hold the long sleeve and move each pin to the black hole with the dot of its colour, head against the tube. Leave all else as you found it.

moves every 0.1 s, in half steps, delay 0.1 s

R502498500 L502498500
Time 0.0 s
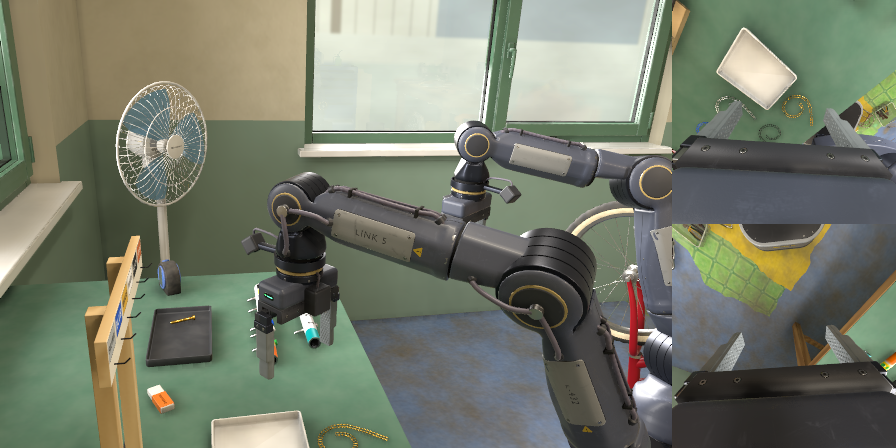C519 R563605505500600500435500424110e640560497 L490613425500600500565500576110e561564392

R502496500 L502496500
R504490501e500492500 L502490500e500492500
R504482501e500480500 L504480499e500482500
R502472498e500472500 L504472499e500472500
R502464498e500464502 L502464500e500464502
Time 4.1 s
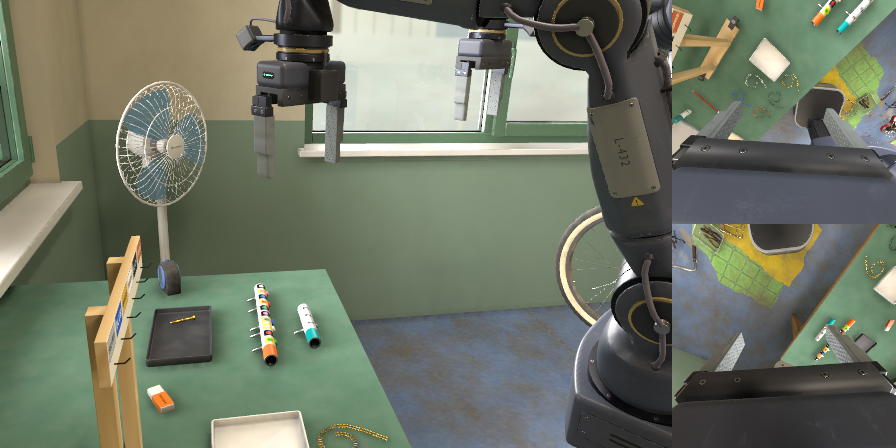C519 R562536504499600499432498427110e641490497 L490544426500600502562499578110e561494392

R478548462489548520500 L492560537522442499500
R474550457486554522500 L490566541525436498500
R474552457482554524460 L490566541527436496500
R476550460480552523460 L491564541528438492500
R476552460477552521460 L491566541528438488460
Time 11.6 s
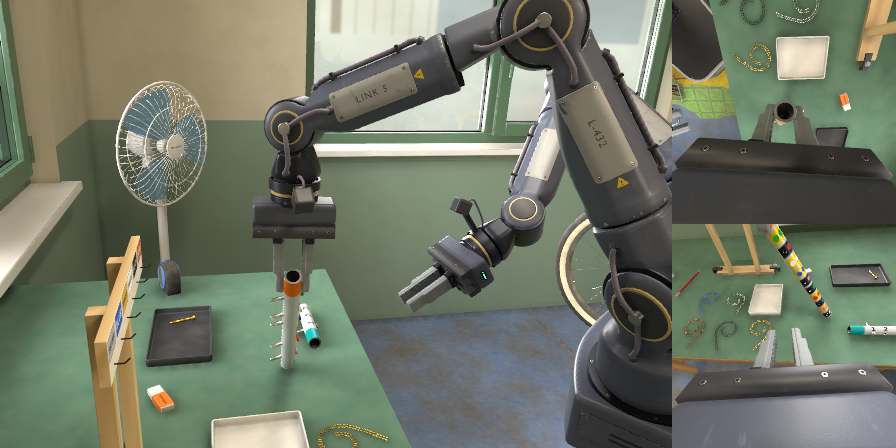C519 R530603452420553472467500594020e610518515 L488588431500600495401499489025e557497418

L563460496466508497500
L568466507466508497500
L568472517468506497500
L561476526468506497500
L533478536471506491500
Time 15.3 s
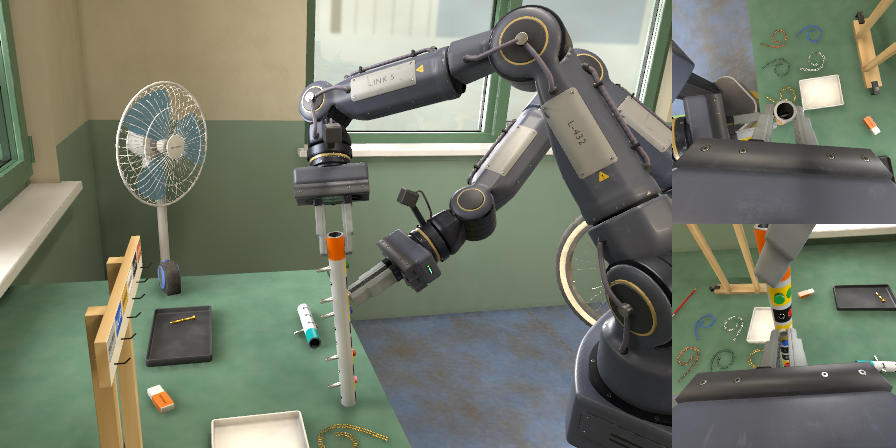C519 R508598445420552472467500594010e602519502 L502579442511583446401511498025e563505441

R504498501
R508498501
R514498504
R517498505
R517496505
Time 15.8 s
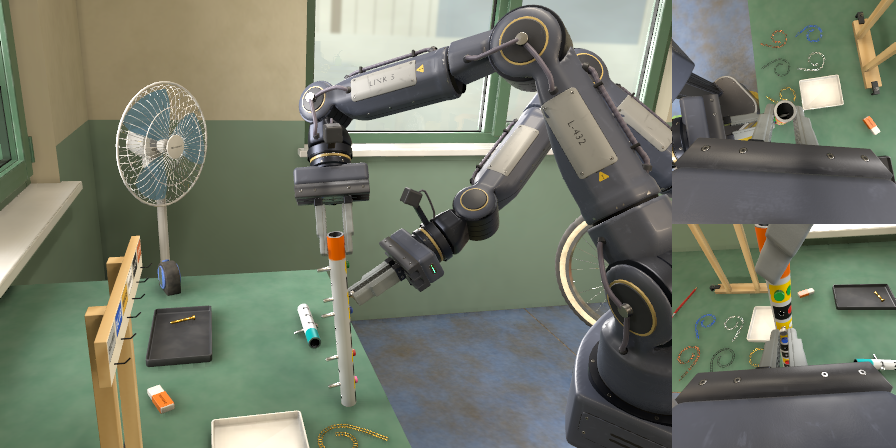C519 R510598446419552472467500594010e602519503 L502579442510583445401511498025e563505441

R519496505
R519496505
R519496505
R521496507e513490510
R529496509e516490515
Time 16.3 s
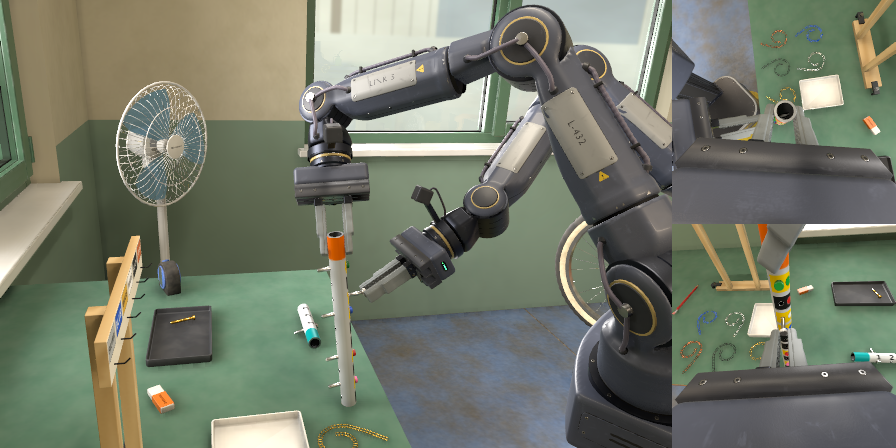C519 R514597447420552472467500594010e605517506 L502579442511583445401511498025e563505441

R533496511e520490517
R531494509
R525508506
R516534502
R510562504
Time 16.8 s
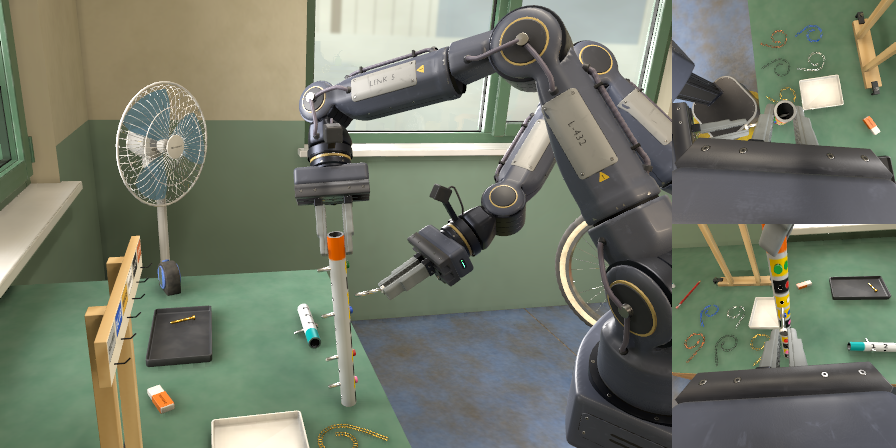C519 R522600450420553472467500595010e607518511 L502579442510583445401511498025e563505441

R508584503
R510598504
R512602502e461594526
R512602502e468594521
R514604502e473600518
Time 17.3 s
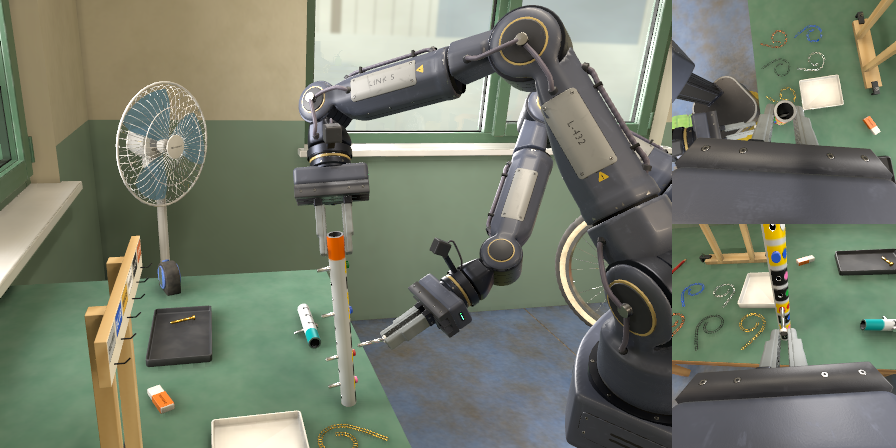C519 R524623451420552472467500594010e599536517 L502579442511583445401511498025e563505441

R512592504e481590515
R510570504e489568508
R506544501
R502516498
hold
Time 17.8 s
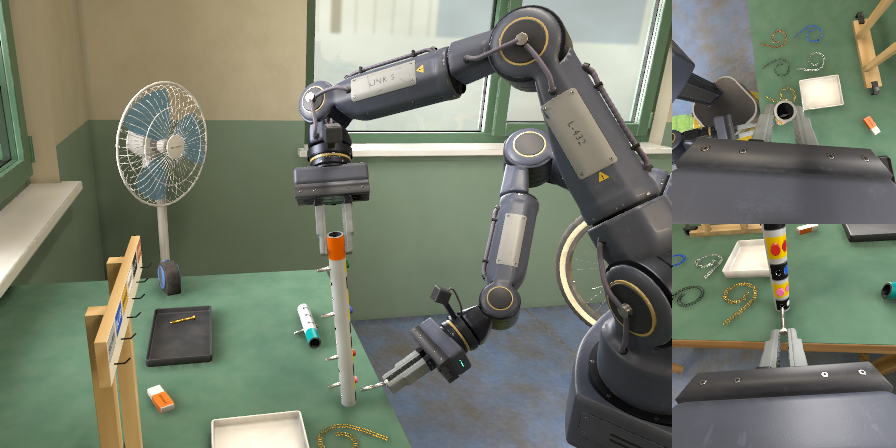C519 R526642451419552472467500594010e594556520 L502579442511583445401511498025e563505441

R502500500
hold
R498498498
R491496494
R487498494500502498500
R489504494
R492506497
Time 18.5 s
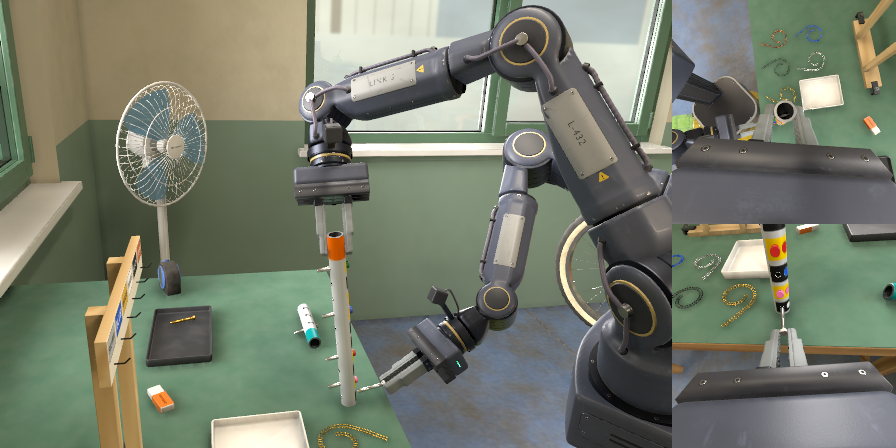C519 R524642451420553473468500595010e593556518 L502579442511583445401511498025e563505441

R494502497
R492498499
hold
R500498500
hold
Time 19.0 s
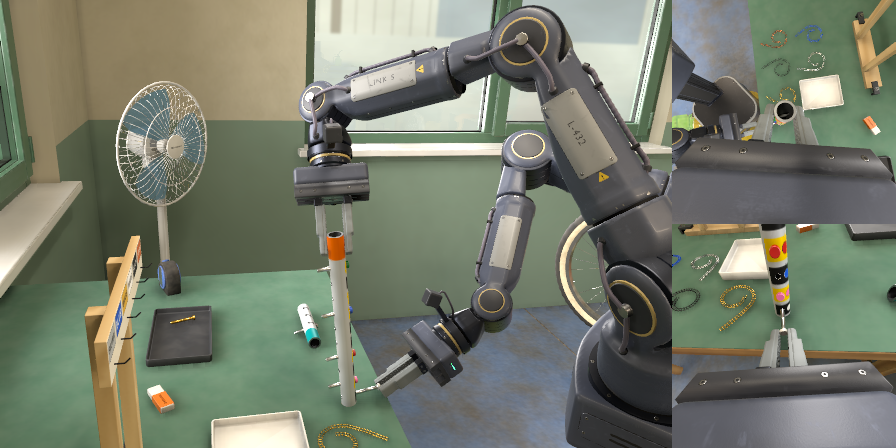C519 R522642450420553473468500595010e593557517 L502579442511583445401511498025e563505441

hold
R492500497
R483500493
R481502493
R481502493
R483502493
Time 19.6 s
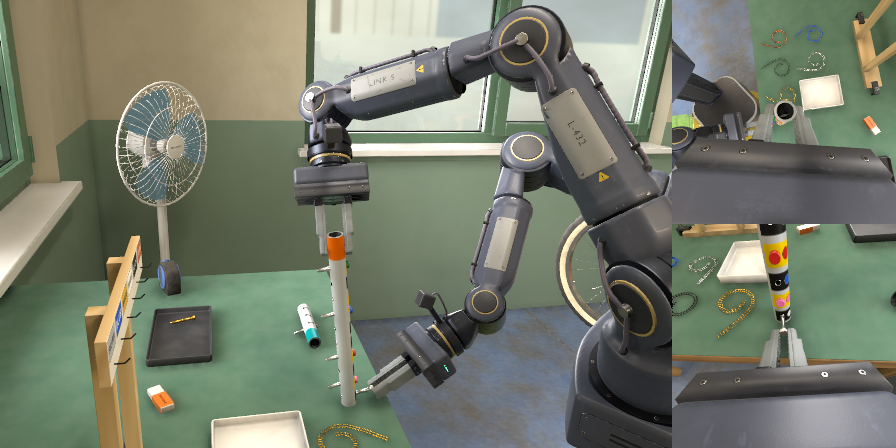C519 R519643449420553473468500595010e592557516 L502579442511583445401511498025e563505441

R481502493
R481502493
R481502493
R481502493
R481502493500500500510
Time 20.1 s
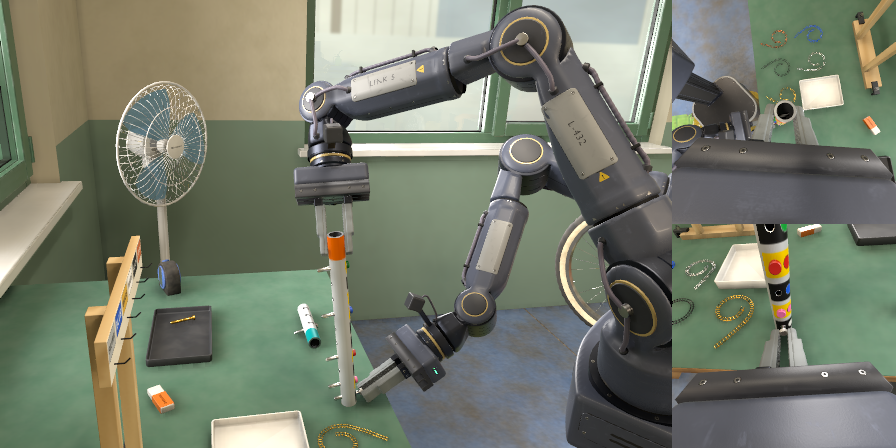C519 R515643447420553473468500595010e590558513 L502579442511583445401511498025e563505441

R488502496
hold
hold
hold
R500500498
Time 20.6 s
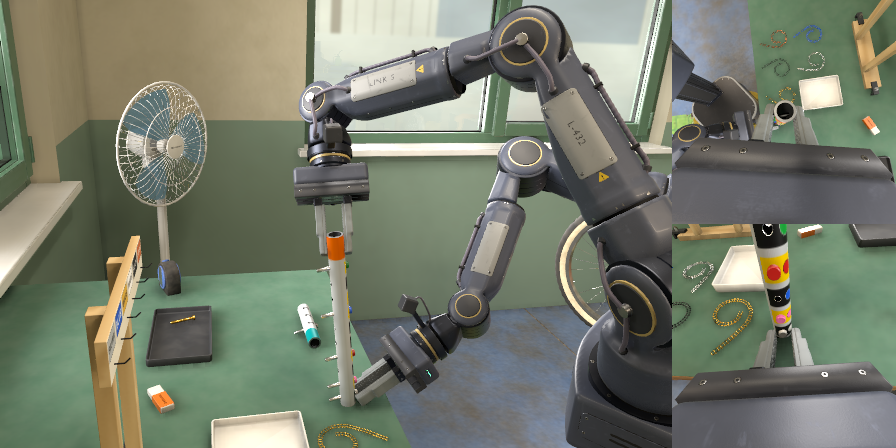C519 R512644447420553473468500595020e589559511 L502579442510583445401511498025e563505441

hold
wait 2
R512496504
R521492505
R519472505
R512454502500498500500
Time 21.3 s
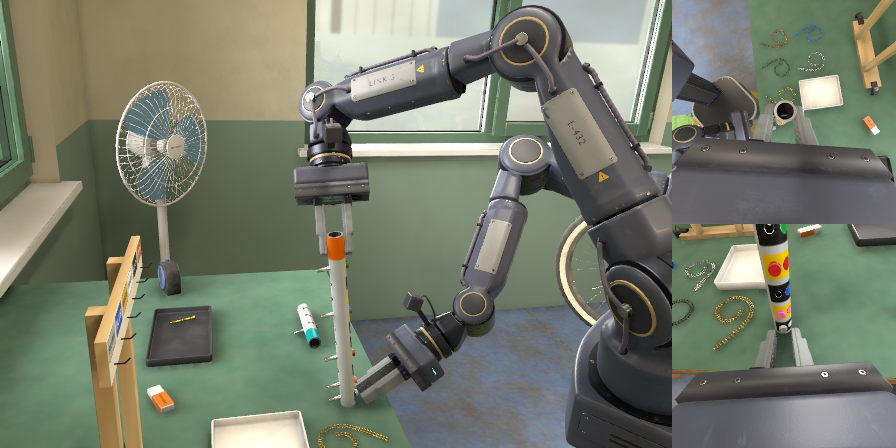C519 R515642448420553473468500595020e590558513 L502579442510583445401511498025e563505441

R504464501e506464499
hold
hold
hold
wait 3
R500500498
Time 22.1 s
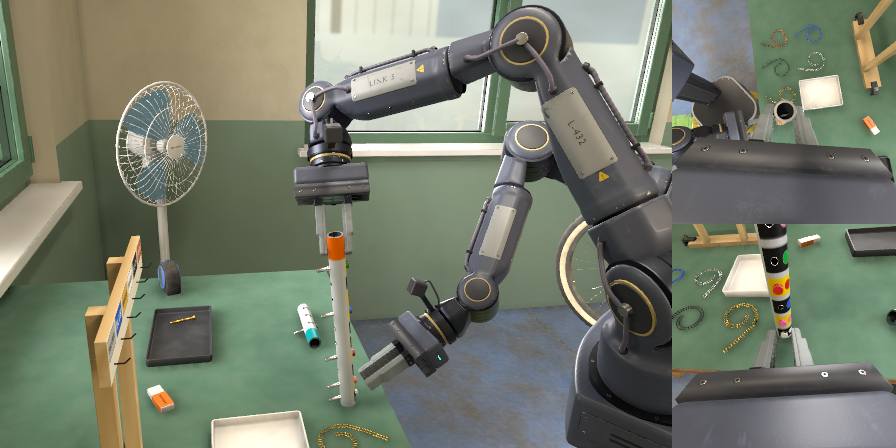C519 R516637448420553472467500594020e591552513 L502579442510583445401511498025e563505441

hold
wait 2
R492498497500500502500
R485500494
R483500493500500502500
R489500494
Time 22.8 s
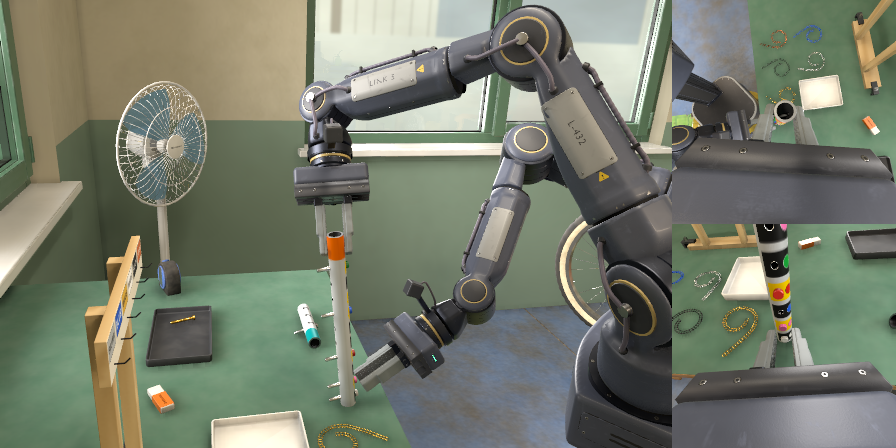C519 R513637447420553472467500594020e591553512 L502579442510583445401511498025e563505441

R494500497
hold
hold
R502500500500500500480
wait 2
R502498498
hold
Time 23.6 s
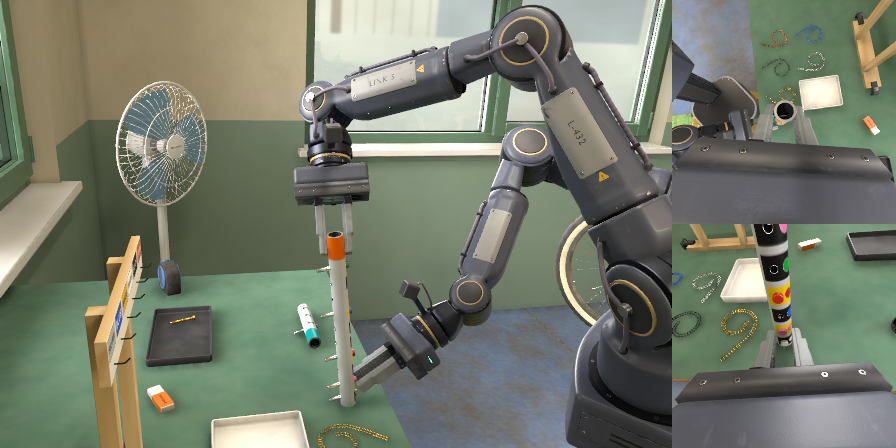C519 R512637447419552472467500594020e590554512 L502579442510583445401511498025e563505441

R500498500
hold
R504498501
R510498504
R515496504
R517496505
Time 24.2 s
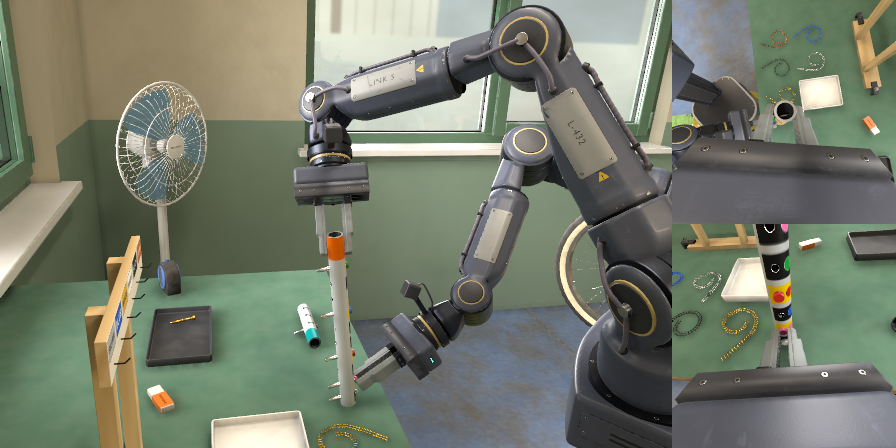C519 R513637447420552472467500594010e591553512 L502579442510583445401511498025e563505441

R517496505
R519496507
R519496507
R521496507
R527496508
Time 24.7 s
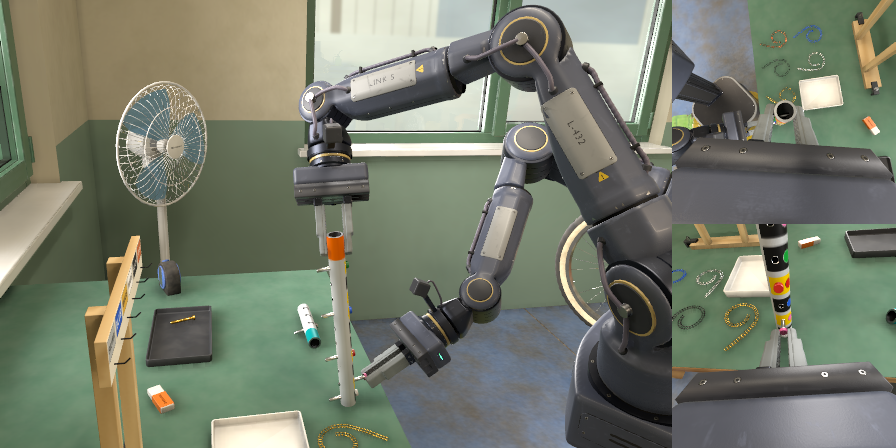C519 R517636448420552472467500594010e592553515 L502579442510583445401511498025e563505441

R533496509
R535496510
R527492508
R514480504e508476503
R502462500e507460493
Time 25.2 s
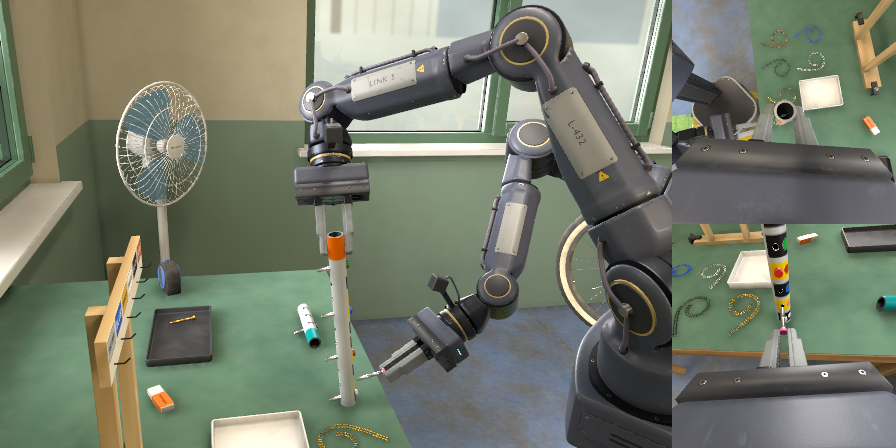C519 R525635451419552472467500594010e595551520 L502579442510583445401511498025e563505441

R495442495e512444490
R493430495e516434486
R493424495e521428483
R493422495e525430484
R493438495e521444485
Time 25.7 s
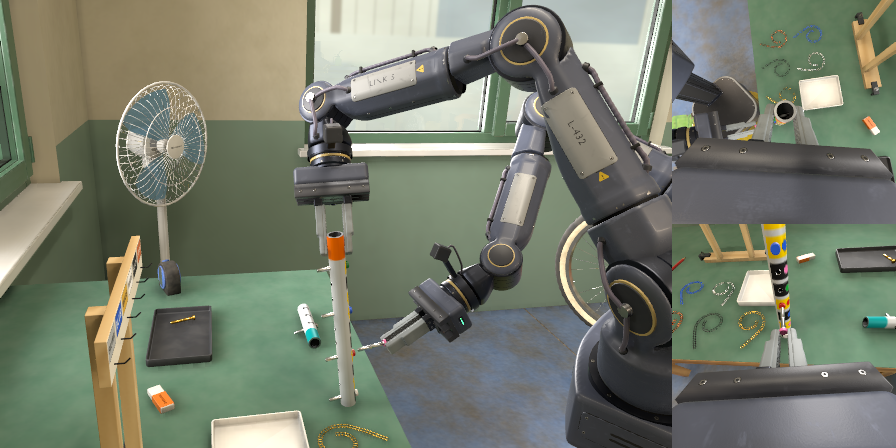C519 R523620451419552472467500594010e599536517 L502579442510583445401511498025e563505441

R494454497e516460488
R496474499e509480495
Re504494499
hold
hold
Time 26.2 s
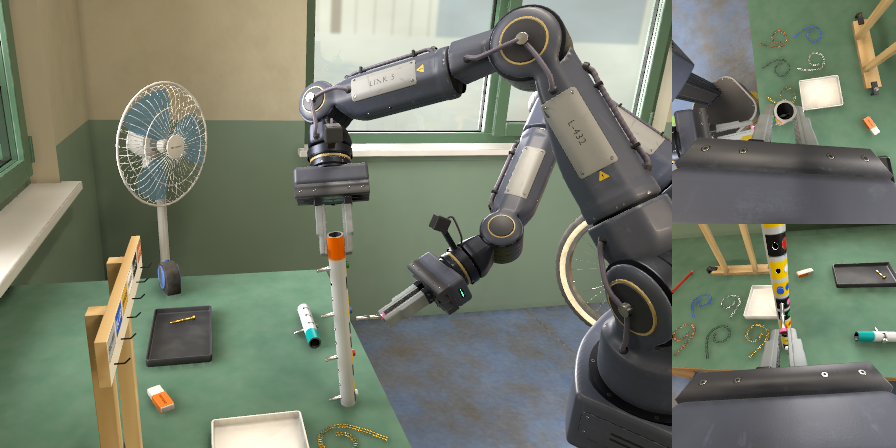C519 R522609450420552472467500594010e603527514 L502579442510583445401511498025e563505441

R502502498504500488500
R504502501508500477500
R504498501510502475500
R502496498507502479500
hold
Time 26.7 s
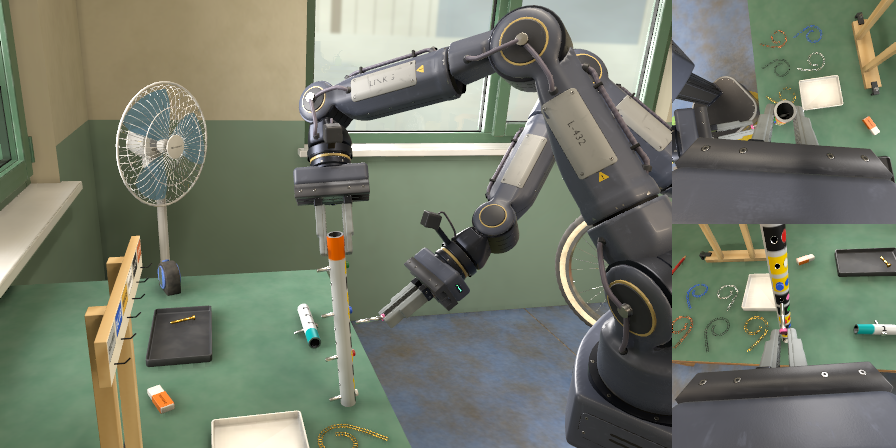C519 R523610450427563475467500595010e604517504 L502579442510583445401511498025e563505441

R502498500503500496500
hold
R500498500500500500500
hold
hold
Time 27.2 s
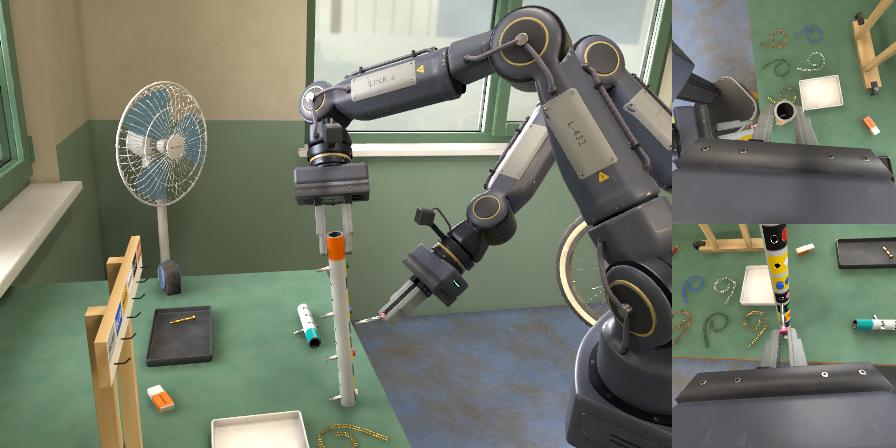C519 R522610450430567476468500595010e605513497 L502579442510583445401511498025e563505441

R494498497500500502500
R489496494499500504500
R489500494
R492504497
R494504497
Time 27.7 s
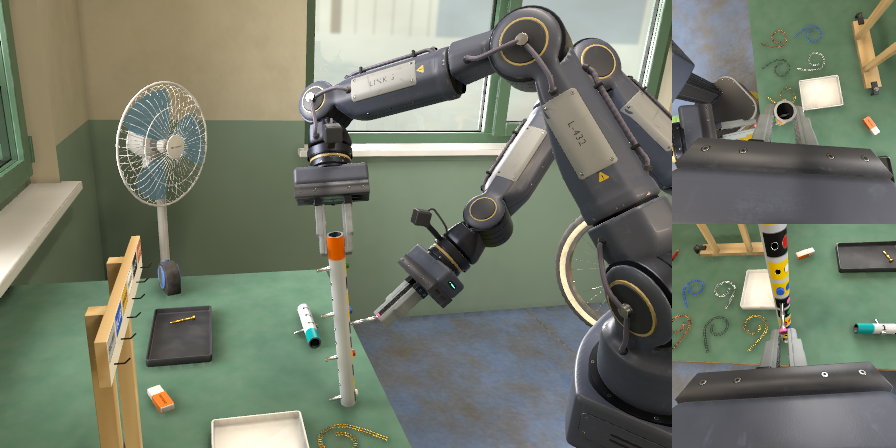C519 R520610449429566476468500595010e604515498 L502579442510583445401511498025e563505441

R494500497
hold
hold
hold
R492500497
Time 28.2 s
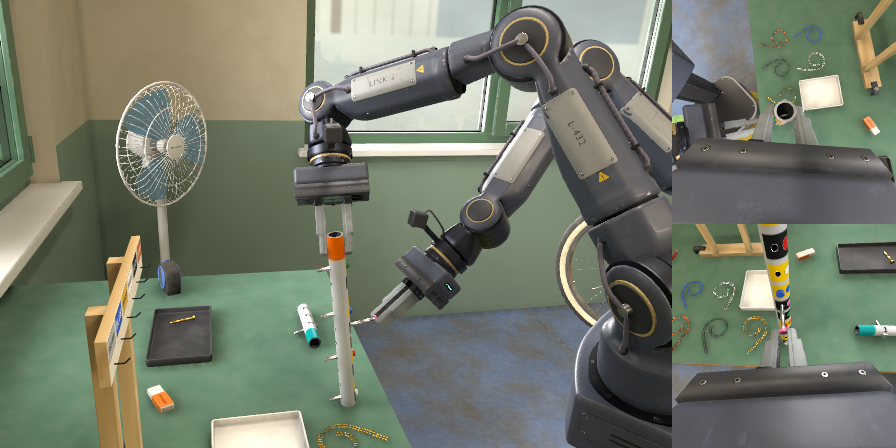C519 R519610449429566476468499595010e603515497 L502579442510583445401511498025e563505441

R483502493
R479502493
R481500493
R483500493
R483500493
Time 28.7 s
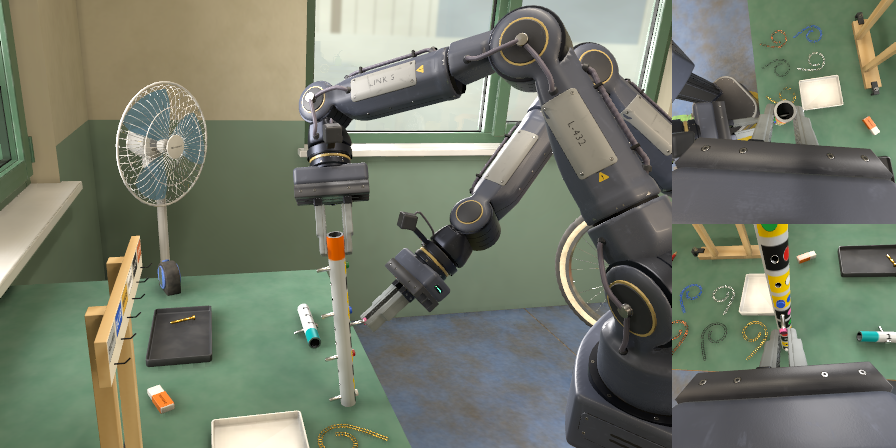C519 R515611447429566476468500595010e602516493 L502579442510583445401511498025e563505441

R483500493
R481502493
R481502493
R481502493500500502511
R487500494
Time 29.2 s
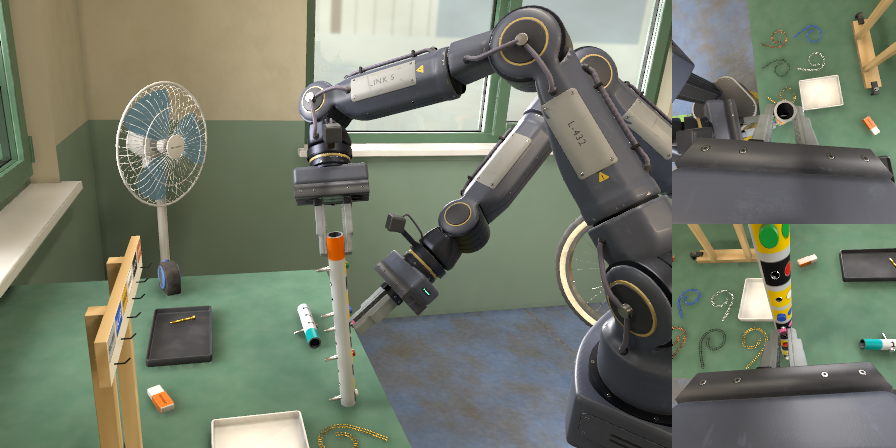C519 R510611446429566476468500595010e600517489 L502579442510583445401511498025e563505441

R492500497500500500500
hold
L506518499
hold
R502500500500500500497
hold
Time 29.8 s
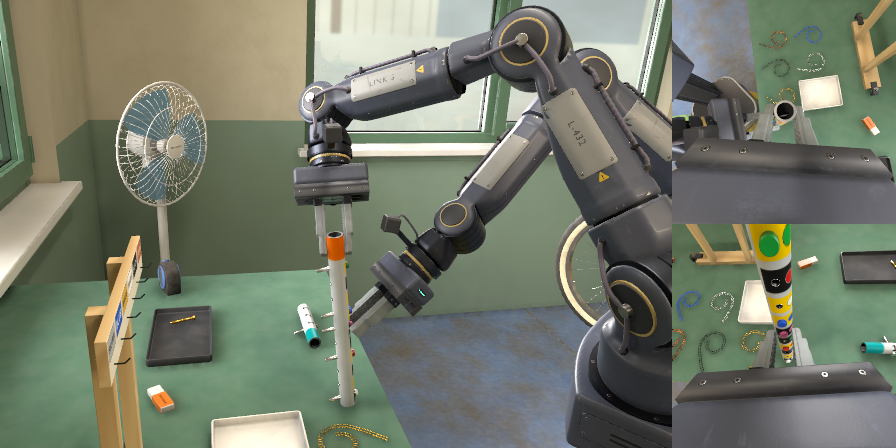C519 R509611445429566476468500595021e599518488 L502579442510583445401511498025e563505441

R502500500500500500509
hold
hold
hold
hold
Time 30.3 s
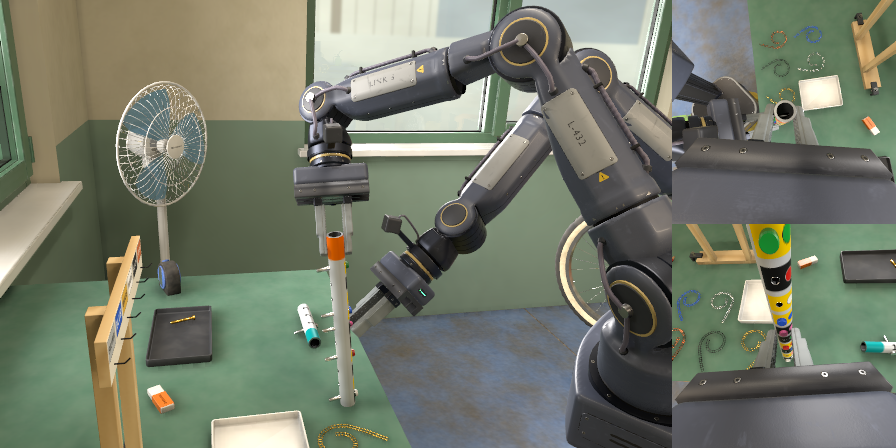C519 R509611445429566476468500595020e599518488 L502579442510583445401511498025e563505442

hold
hold
R512498504
R519496505
R515492504497500504500
R508486501496500510500
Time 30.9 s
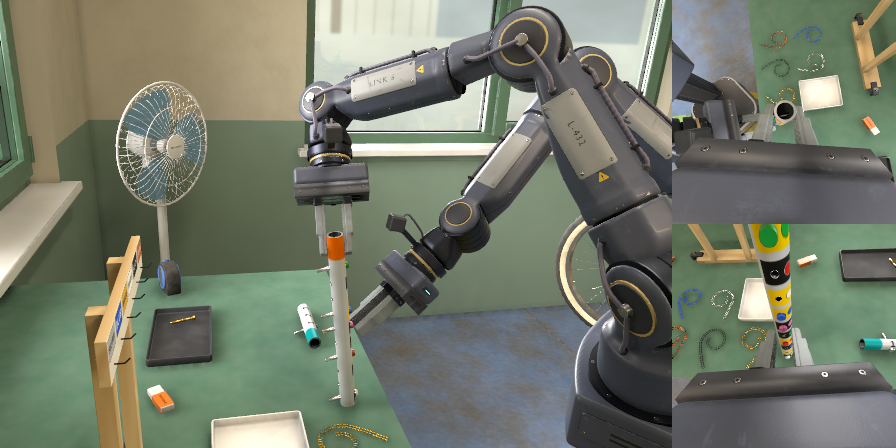C519 R511611446429566476468500595020e600517490 L502579442510583445401511498025e563505442

R504480501496500515500
R504474499495498517500
R504474501493498517500
R502480500496500514500
R500488500497500508500
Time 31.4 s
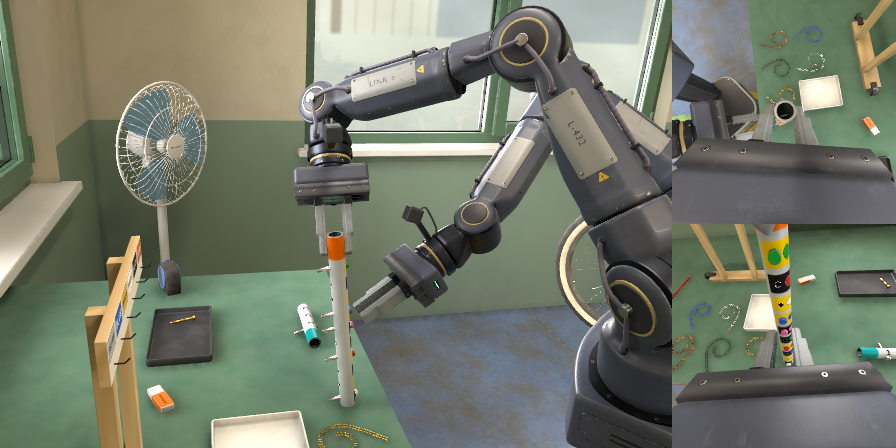C519 R512605447421554472467500594020e600523505 L502579442510583445401511498025e563505442

hold
R502500498
hold
hold
hold
R492500497
